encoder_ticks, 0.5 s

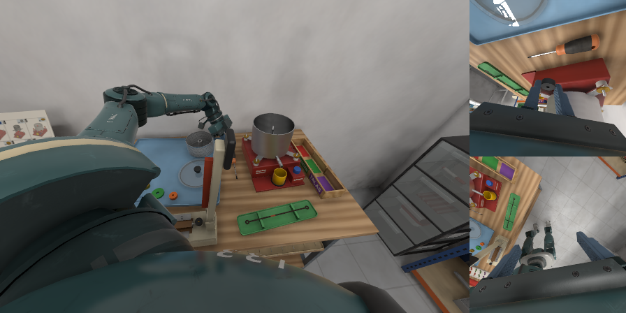R joints 157 35 -121 90 -39 104 -134, 370 -193 1387, 0 0 -100, 0 -100 0, 110. L joints 85 63 -104 61 -49 70 90, 519 421 980, 12 -52 -85, 97 25 -1, 27. Torso joints 490. Base. Head 39 43. Camera 94 53 1424, 57 47 -68, 63 -77 0
3834,2443,670,3069,1608,3237,527,110,3011,2761,863,2741,1492,2839,3078,27,490,0,0,2048,2496,2535

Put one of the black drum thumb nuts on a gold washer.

3834,2443,672,3067,1607,3239,527,110,3095,2674,790,2676,1446,2642,3524,0,489,0,0,2048,2497,2535
